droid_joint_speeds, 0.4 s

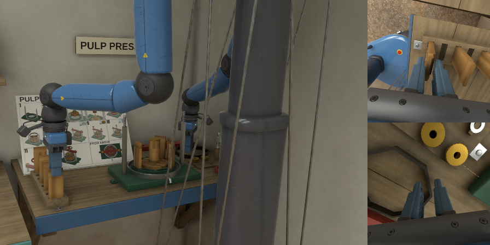R joints 2 19 47 0 -67 -45, 509 -226 784, -1 1 -100, -68 73 1, 22. L joints 37 -12 97 0 -86 -129, 301 381 852, 0 0 -100, 100 -4 0, 18. Torso joints 835. Base. Camera -804 650 1270, 82 -53 -23, -53 -85 5

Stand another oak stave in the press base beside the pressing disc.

[0.00, 0.00, 0.00, 0.00, 0.00, 0.00, 0.77, 0.00, 0.00, 0.00, 0.00, 0.00, 0.00, 1.00, 0.000, 0.000, 0.000, 0.000]
